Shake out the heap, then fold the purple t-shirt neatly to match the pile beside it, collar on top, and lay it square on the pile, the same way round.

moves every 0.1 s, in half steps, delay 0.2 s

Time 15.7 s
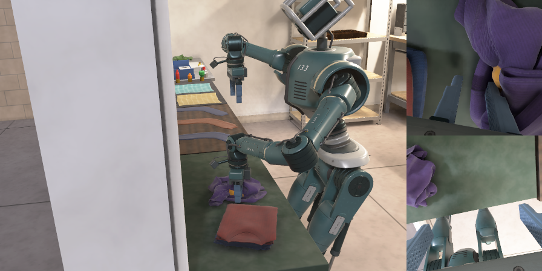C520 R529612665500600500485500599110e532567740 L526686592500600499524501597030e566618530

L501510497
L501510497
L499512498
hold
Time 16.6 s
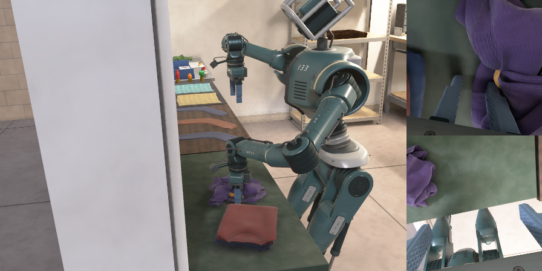C520 R529612665500600500485500599110e532567740 L526689591500600500523500597030e567619530

hold
L500504500500500500470
hold
hold
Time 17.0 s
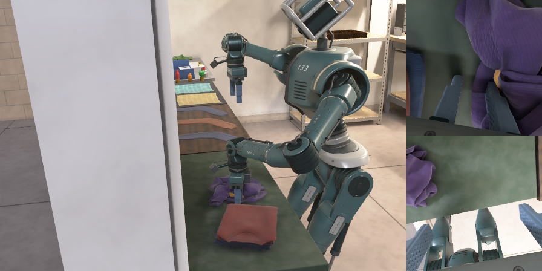C520 R529612665500600500485500599110e532567740 L526689591500600501523499597021e567619530

hold
hold
hold
hold
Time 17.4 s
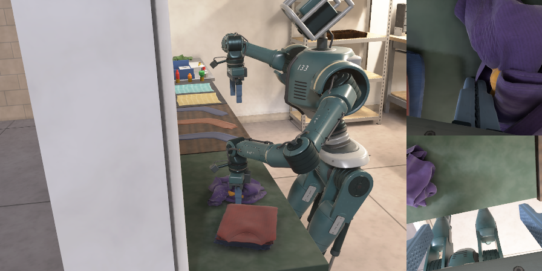C520 R529612665500600500485500599110e532567740 L526689591500600501523499597002e567619530

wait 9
R505500497498500496500
R511502491493502492500
R520502487491504487500
R528502480488504482500e501506506
R537500475483506477500e504506507
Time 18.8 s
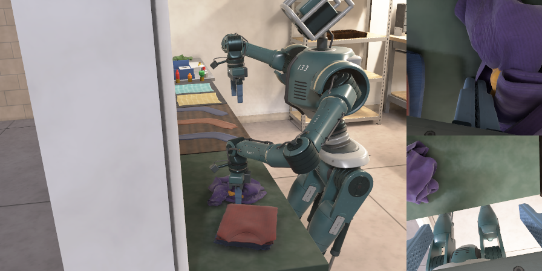C520 R532612663505600496487505599110e532568740 L526689591500600501523499597002e567619530

R543494470479508470500e504512511
R549488464476512465500e504516516
R552480458473514460500e503518514
R556470453470518455500e504522516
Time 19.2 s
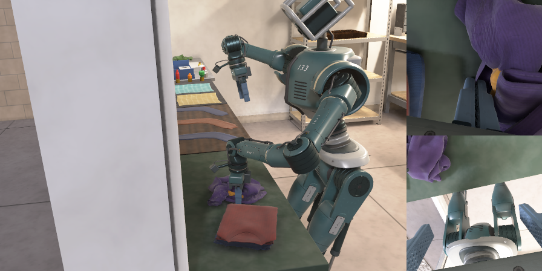C520 R540611657524595481495521598110e533570742 L526689591500600501523499597002e567619530

R555458451467522449500e508522518
R550442450465526444500e512522521
R539428446464530440500e512522521
R524416448467534436500e511526519
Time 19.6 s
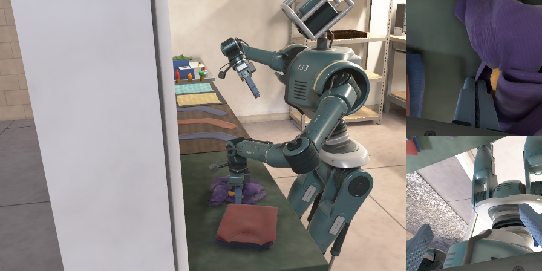C520 R552602647550574455521540589110e534575746 L526689591500600501523499597002e567619530

R507404450469538431500e512528521
R485396456470542425500e514526522
R460394460470548421500e519526526
R433398470472550417500e520524523
